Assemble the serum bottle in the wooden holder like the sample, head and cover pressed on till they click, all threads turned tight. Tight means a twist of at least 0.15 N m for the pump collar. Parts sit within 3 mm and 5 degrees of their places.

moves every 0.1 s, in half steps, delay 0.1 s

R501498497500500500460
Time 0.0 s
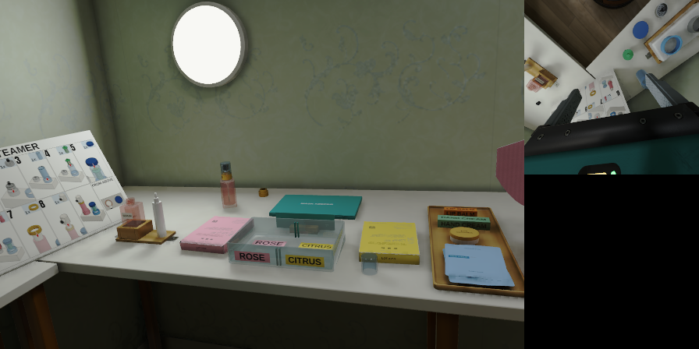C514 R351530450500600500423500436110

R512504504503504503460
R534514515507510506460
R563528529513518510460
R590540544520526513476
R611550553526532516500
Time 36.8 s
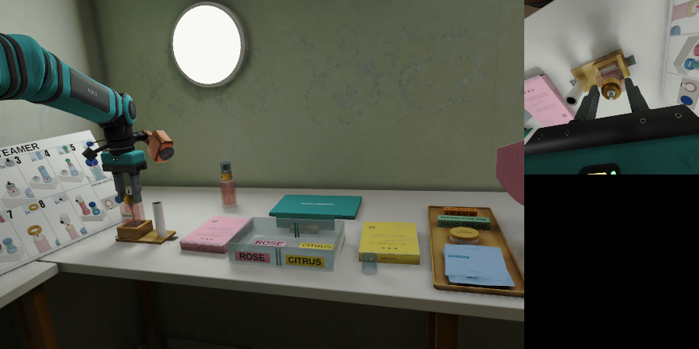C514 R410575509500600500404500529044

R501498497500348500500
R499496498501348502500
R499496496501346502500
R499496496501350502500
R500496496500366500500
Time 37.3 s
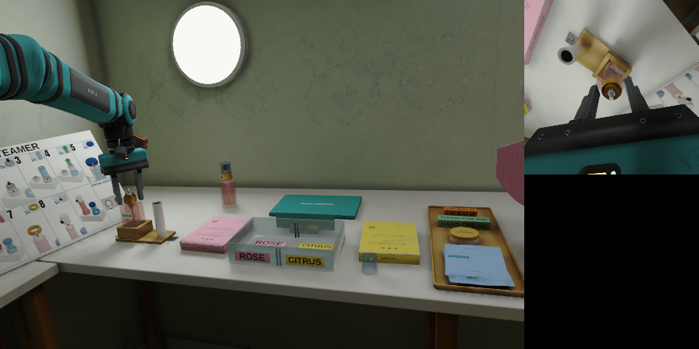C514 R410575509500600500426500433044

R501496497500388500500
R499496498500426500500
hold
R499498498501484502500
hold
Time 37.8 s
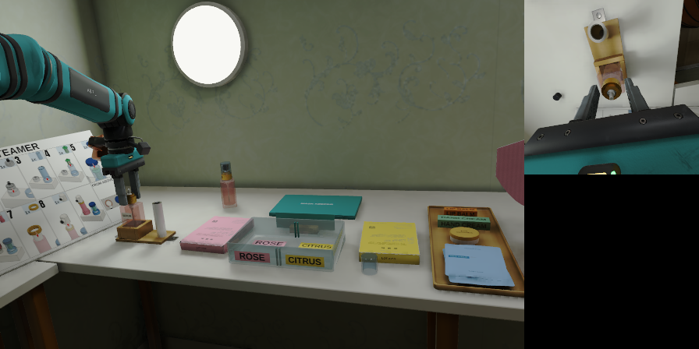C514 R410575509500600500468500405044

hold
R501496497500500500460
R499496498500500500460
R499496498500500500460
hold
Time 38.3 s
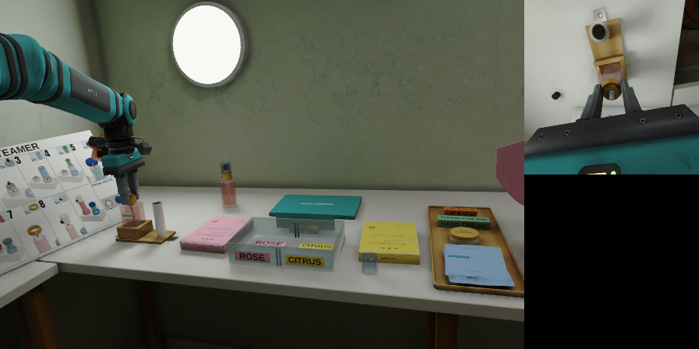C514 R410575509500600500469500405030

R499498498500504500500
R499498498500528500500
R501498497500558500500
R501498497500594500500
R501498497500622500500
R499498498501640497500
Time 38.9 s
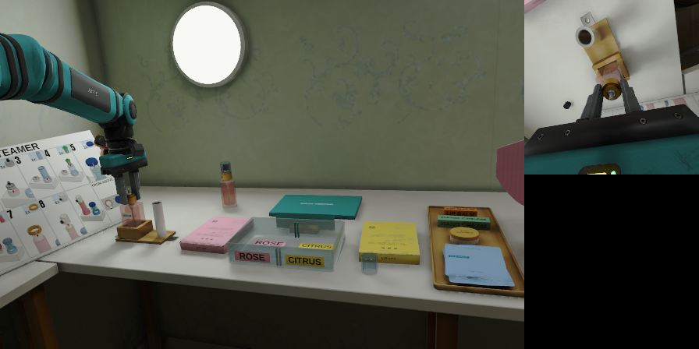C514 R410575509499600500433499426030

R499498498501648497500
R499498498499650498500
R499498498500652500500
R501498497500652500500
R499498498500652500500
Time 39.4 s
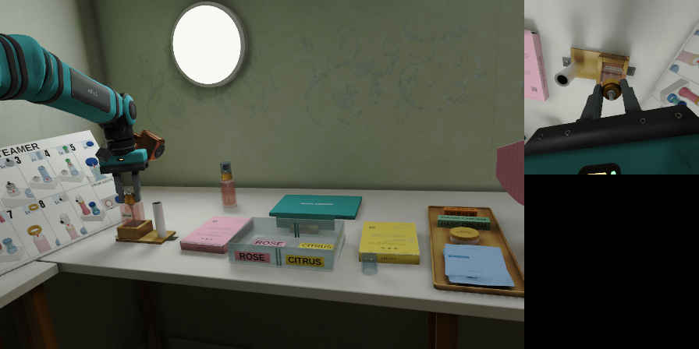C514 R410576509500600500402500517030

R499498498500652500500
R499498498499652498500
R499498498499652498500
R499498498500652500500
R501498497500652500500
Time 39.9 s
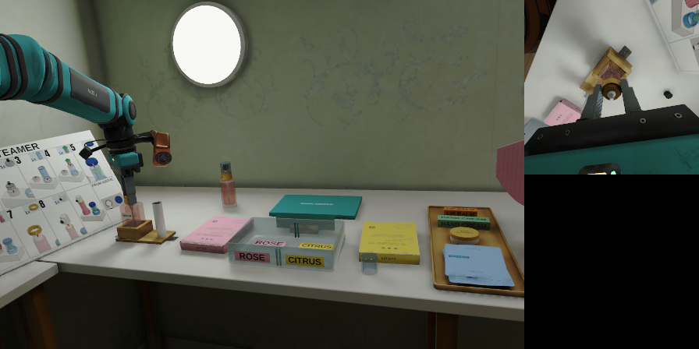C514 R410576509500600500464500593030

R501498497500652500500
R501498497500652500500
R499498498500650500500
R499498498500640500500
R499498498500624500500
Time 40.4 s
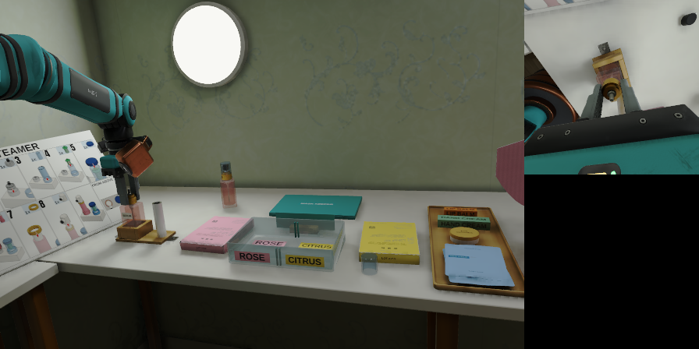C514 R410576509500600500560500580030

R499498498500602500500
R501498497500580500500
R501498497500552500500
hold
hold
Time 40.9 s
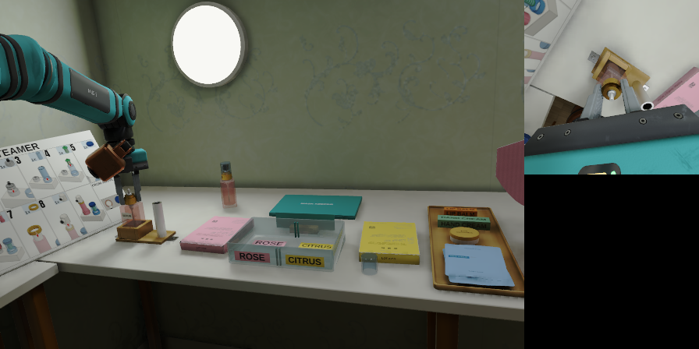C514 R410576509500600500591500541030

hold
hold
hold
R499498498500502500524
hold
hold
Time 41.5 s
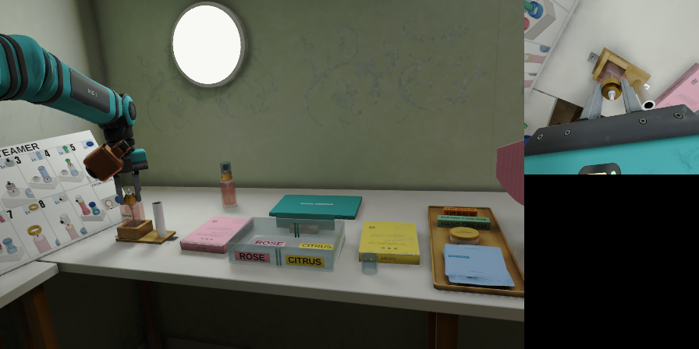C514 R410576509500600499592500539053

hold
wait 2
R501470497500496500488
R501446502500490500500
R504426522502482499500
R506426547502476499500
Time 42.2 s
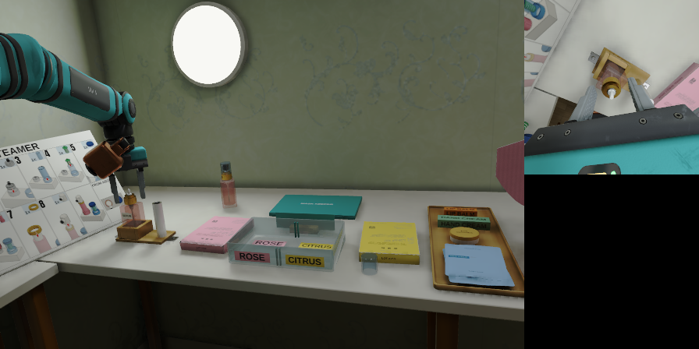C514 R410572509500600499591500541054

R510444586500472500500
R513468615500470500500
R516496633500470500500
R517520640500470500500
R516546633501468502500
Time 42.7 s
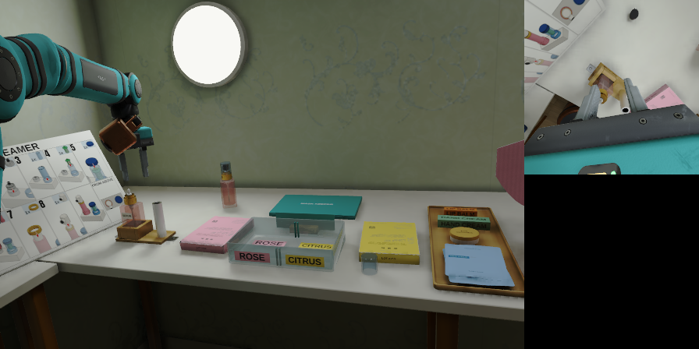C514 R413564528500600499582500558042

R516570621503468501500
R512584596503470501500
R510588574502474499500
R507574551502480499500
R505556535502486499500
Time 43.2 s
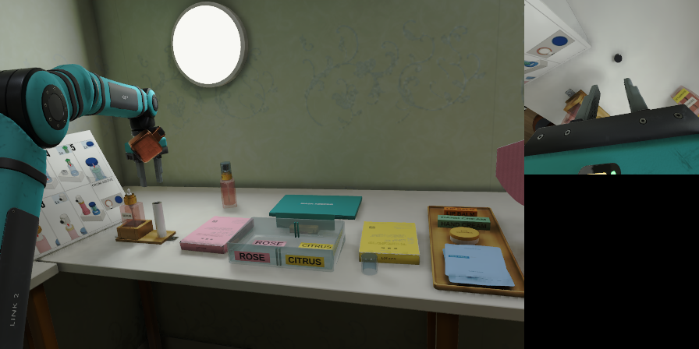C514 R415578549500600499568501573042

R503534518
hold
hold
hold
hold
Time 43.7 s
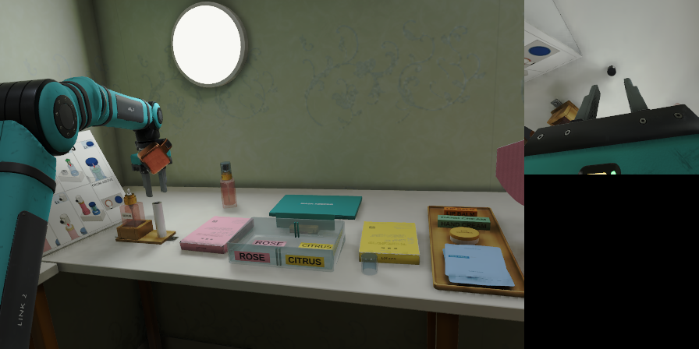C514 R416585553500600500565500576042

R502518499
R502538499
R502562499
R502570499
R501564497
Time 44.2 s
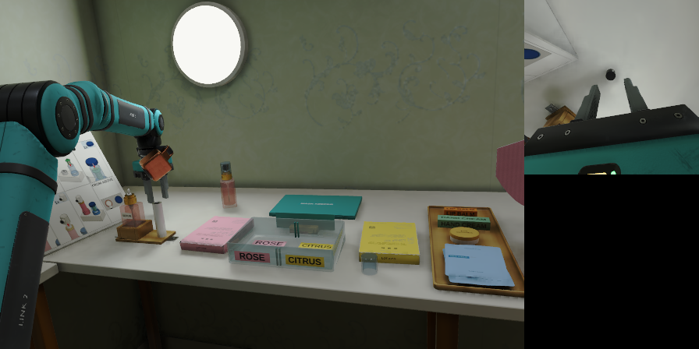C514 R416593553500600500565500576042

R501548497
R501528497
R499512498
hold
hold
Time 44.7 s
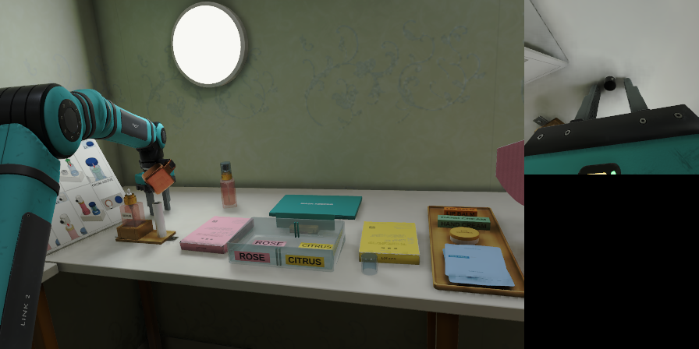C514 R416599553500600500565500576042

R499498498500498500460
R501496497500498500460
R501496497500500500460
hold
hold
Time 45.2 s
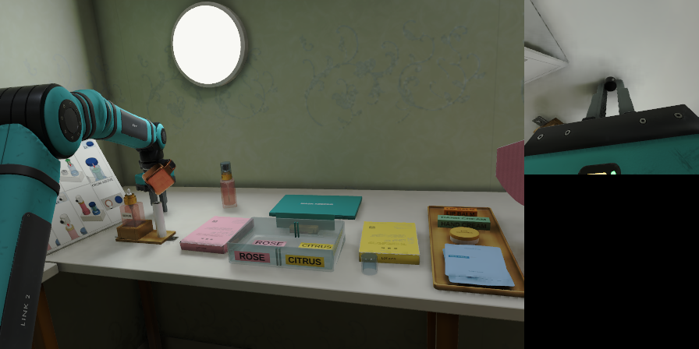C514 R416599553500600500565500576018

hold
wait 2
R499484498500490500500
R499468498500480500500
R499448496500468500500
R498432494500458500500
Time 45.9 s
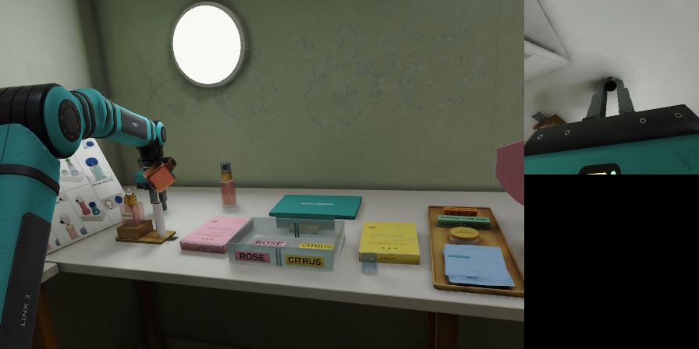C514 R416596553500600500558500581018

R499424492500452500500
R498420490500448500500
R500418489502448499500
R499418487502448499500
R499418486500448500500
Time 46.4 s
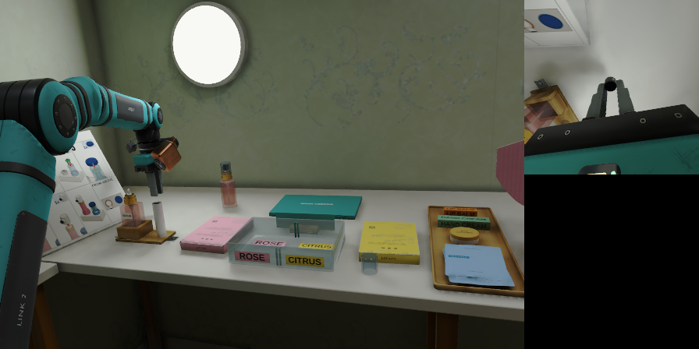C514 R416582552500600500528500596018

R499418486500448500500
R497420486500448500500
R497418486500446500500
R496420484500446500500
R499418486500448500500
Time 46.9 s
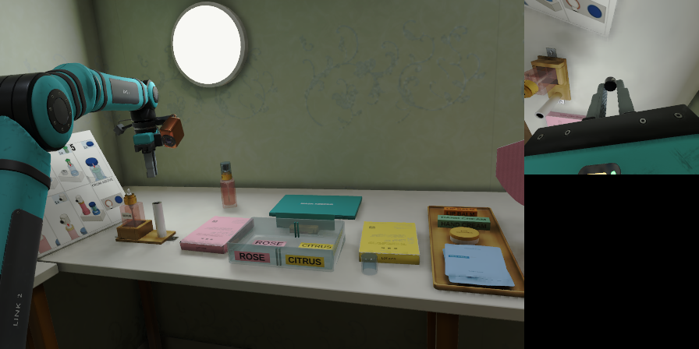C514 R415566549500600500492500600018

R499420486500448500500
R499420486500448500500
R498426484500448500500
R497430482500448500500
R497440477500448500500
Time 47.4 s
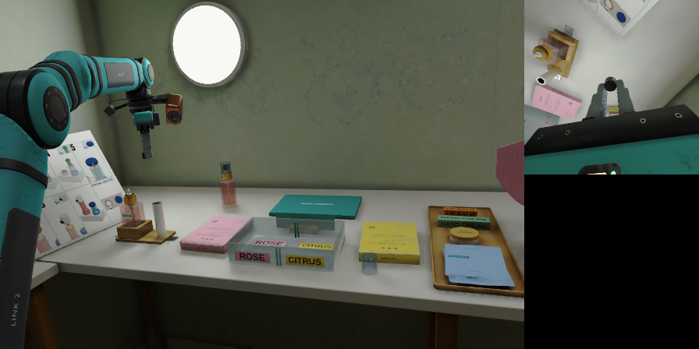C514 R415552547500600499458501591018

R497448475500446500500
R497462471501446502500
R496472467501446502500
R494484464501448502500
R493496462502448499500
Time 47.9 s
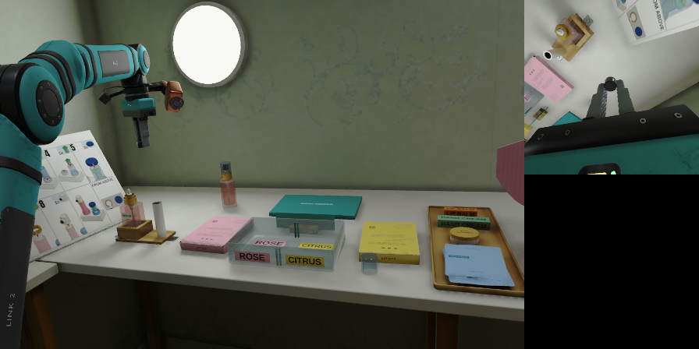C514 R414545542500600499428500570018

R494506457502448499500
R493518455502448499500
R493530449500448500500
R492538447500448500500
R491546445500446500500
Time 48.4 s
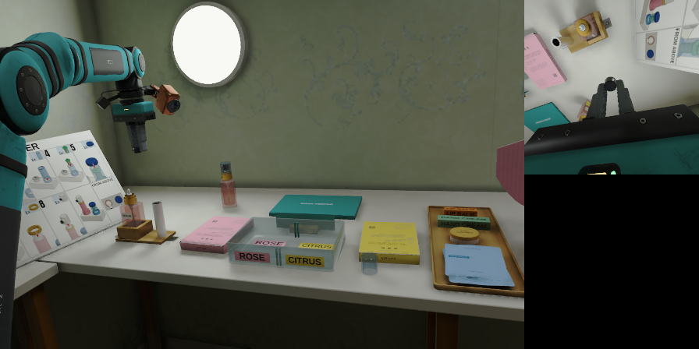C514 R413549533500600500408500540018

R491550444500446500500
R492550443500446500500
R492548441500448500500
R491544439500448500500
R490538437500448500500
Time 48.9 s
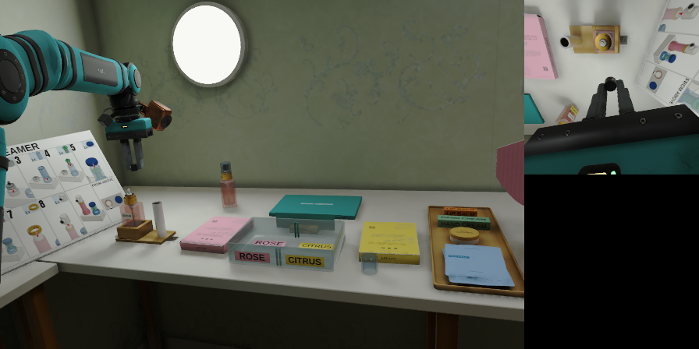C514 R412559523500600500400500505018

R490528437500452500500
R492520441500458500500
R493512451500466500500
R493506462500474500500
R497502475
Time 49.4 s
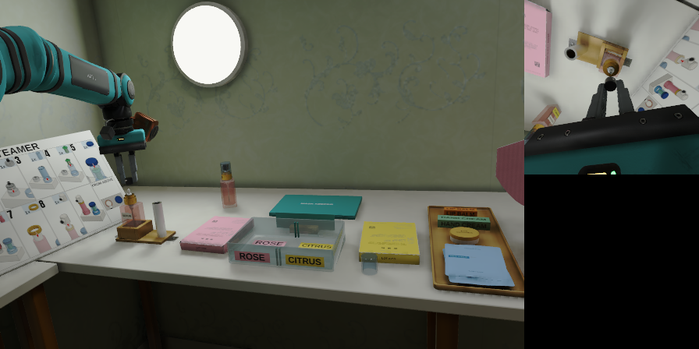C514 R410564512500600500403500477018

hold
hold
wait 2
R499502498500502500500
R500508496500504500500
R500512496
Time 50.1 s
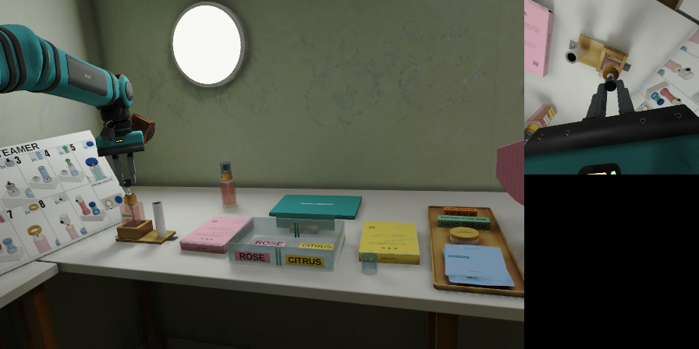C514 R410565511500600500403500474018

R500512496
R499516498
R499520498
R499526498
R499530498
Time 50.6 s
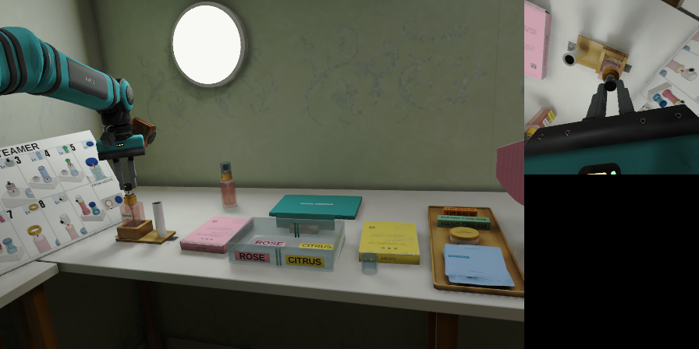C514 R410567511500600500403500476018

R499528498
hold
R499512498
R499504498
R499496498
R499490498
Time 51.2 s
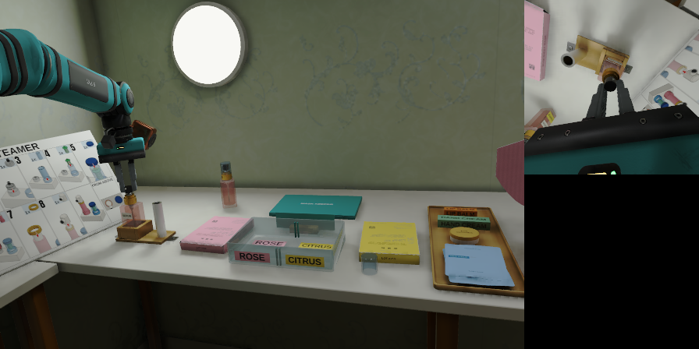C514 R410569511501600499403500476018

R499488498503500501500
hold
hold
hold
hold
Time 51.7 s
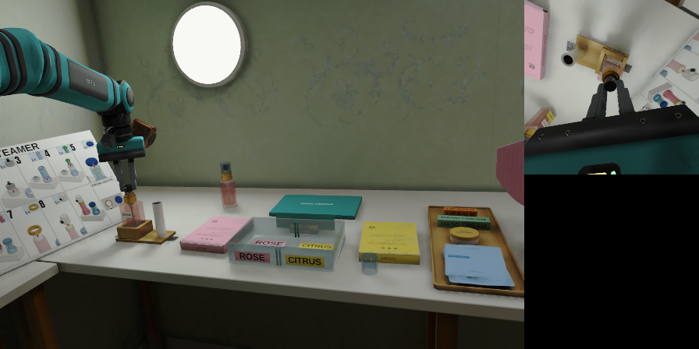C514 R410568511500600500403500476018

hold
R501500497
R501504497
hold
R499500498500500500524
hold
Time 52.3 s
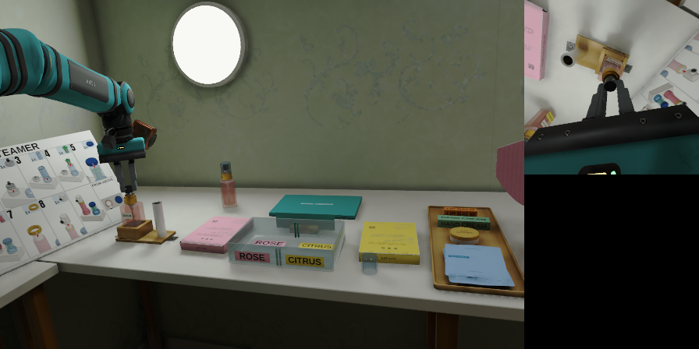C514 R410569511500600500403500476030

hold
hold
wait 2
R502474495503502501512
R510450492507506502500
R532430479512510502500
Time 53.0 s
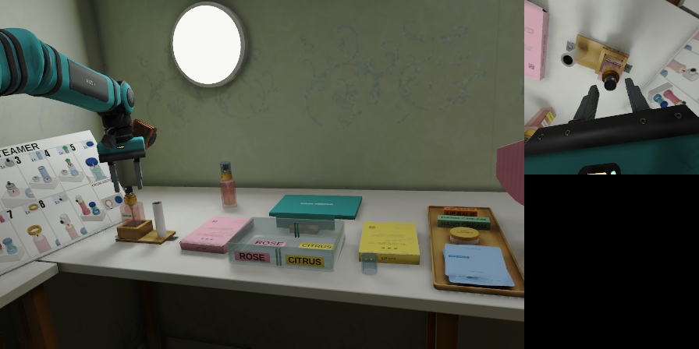C514 R410566511500600501403500477054

R561426463516514502500
R590446445519516503500
R612470434519516503500
R621490426518516502500
R625500425518516502500
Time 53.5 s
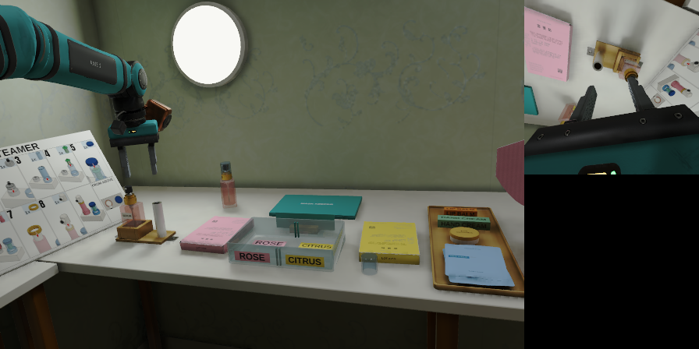C514 R429557500498599513401500487054

R626504422517516500500
R626504422517514500500
R626504422515514500500
R626504422515514500500
R628504421517514500500
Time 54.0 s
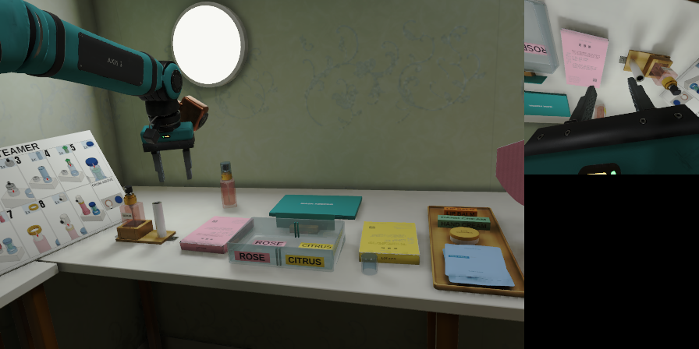C514 R451558487499597523400499496054

R629504423517514500500
R629504423516516498500
R629506423516516498500
R628508421516516498500
R626512422516514498500
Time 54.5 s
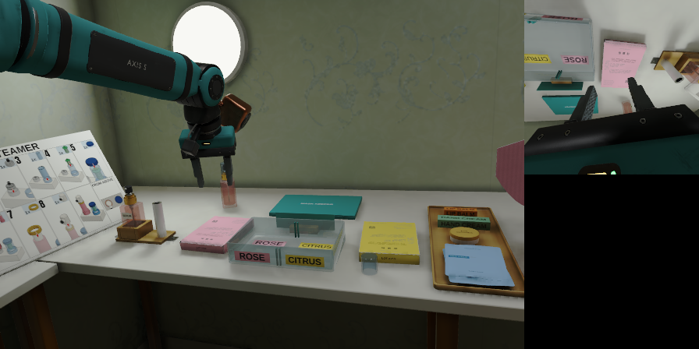C514 R476560472502594534400499506054

R627516424516514498500
R627520424516516496500
R627524424516516496500
R627528424517516495500
R627534424517516495500
